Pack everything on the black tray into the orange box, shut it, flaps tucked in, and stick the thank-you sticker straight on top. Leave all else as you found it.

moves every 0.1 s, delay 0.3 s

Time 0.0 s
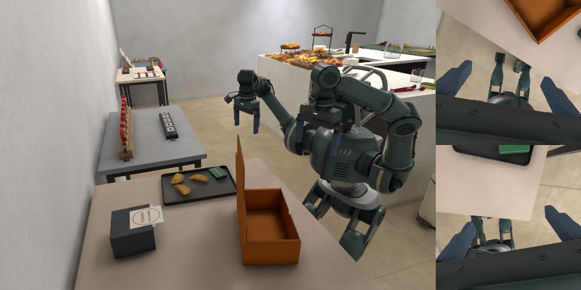C526 R525612518500600501440500580110e550583585 L570594436500600501441500581110e636575444

hold
R500499500 L500499500
R500495500e500495500 L500495500e500495500
R500490500e500489500 L500490500e500489500
R500485500e500484500 L500485500e501484500
R500481500e500481500 L500481500e500481500
R500476500e500478499 L500476500e498479501
R500472500e501476498 L500472500e496476507
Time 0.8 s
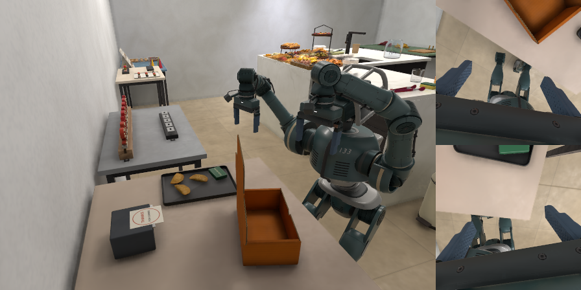C526 R525609518500600501440500580110e550579585 L570591436500600501441500581110e636571444

R500475500e501477499 L500475500e498477504
R500478500e500478500 L500478500e500478500
R500478500e500478500 L500478500e500478502
R500478500e500478500 L500479500e500478500
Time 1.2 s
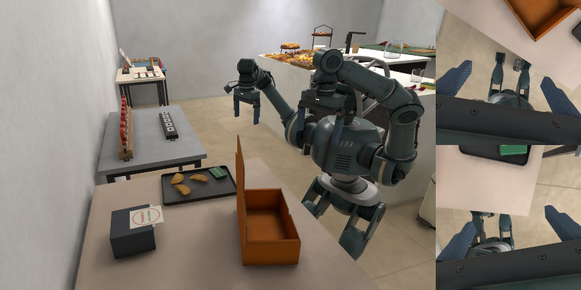C526 R525598518500600501440500580110e550569584 L570581436500600501441500581110e635562446

R500479500e500479500 L500478501e500478501
R500480500e500479501 L500480500e500479498
R500479500e500479500 L500478500e500478500
R500478500e500478500 L500478500e500478502
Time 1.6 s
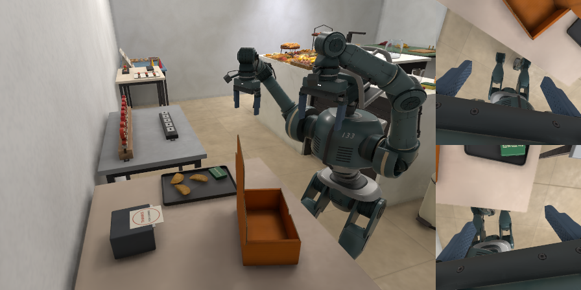C526 R525589518500600501440500580110e550560584 L570572436501600501441500581110e635553446

R500478500e500478500 L500478500e500478500
R500479500e500478500 L500479500e500479499
R500478500e500478500 L500478499e500478501
R500479500e500479500 L500479500e500479498
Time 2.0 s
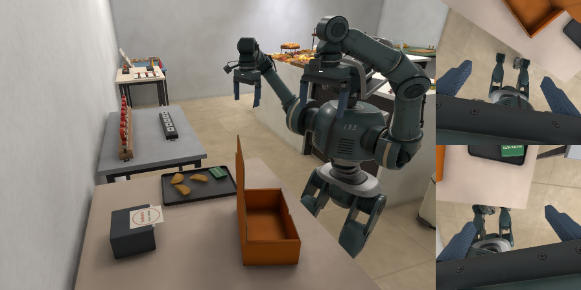C526 R525580518500600501440500580110e550551584 L570563436500600501441500581110e635544446

R500479500e500479500 L500479501e501479497
R500479500e500479500 L500479500e500478500
R500479500e500479500 L500479499e500479500
R500479500e500479500 L500479500e500479499
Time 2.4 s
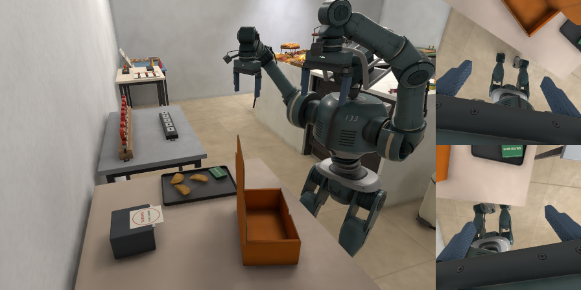C526 R525571518500600501440500580110e550542584 L570554436500600501441500581110e635535445

R500479500e500479500 L500479500e500479500
R500479500e500479500 L500480500e500479500
R500480500e500479500 L500480500e500480499
R500482500e499480501 L500481500e501480495
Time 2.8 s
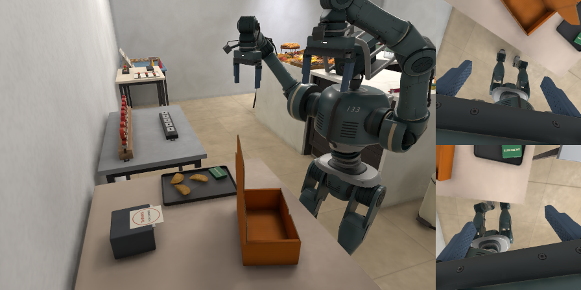C526 R525562518500600501440500580110e550533584 L570545436500600501441500581110e635526445

R500486500e498481502 L500486500e504480494
R500491500e499487502 L500491500e503486497
R500496500
hold
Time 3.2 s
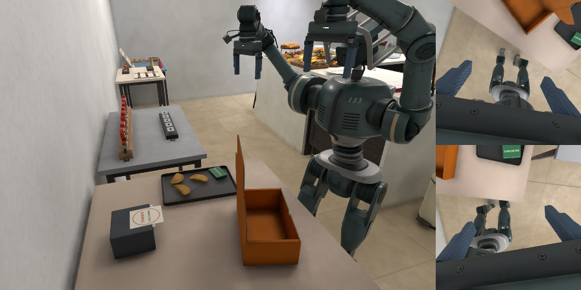C526 R525554518500600501440500580110e550525585 L570537436500600500441500581110e636517444

hold
hold
hold
B503504500
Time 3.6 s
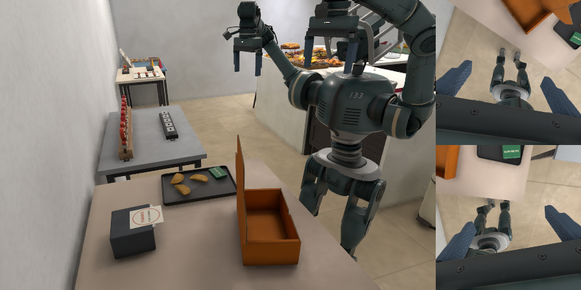C526 R525553518500600501440500580110e550524585 L570536436500600501441500581110e636516444

B509511499
B515519498
B521526497
B525531497
B526533497
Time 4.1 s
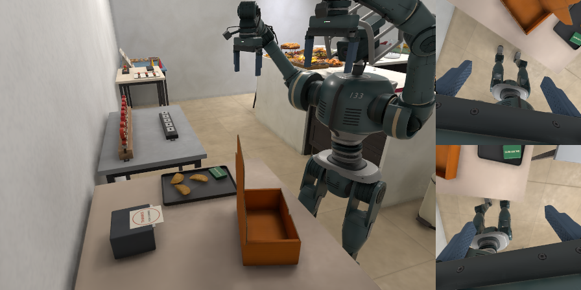C526 R525553516500600500440500580110e550524580 L570535434500600500441500581110e636516439

B526533497
B524531497
B521527497
B516521498
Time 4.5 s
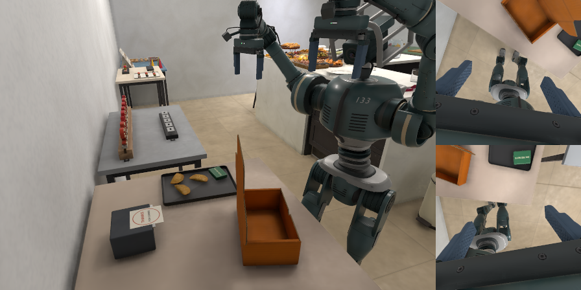C526 R524553499500600501441500581110e550524564 L568536417500600501442500581110e634516422

B510513498
hold
hold
hold
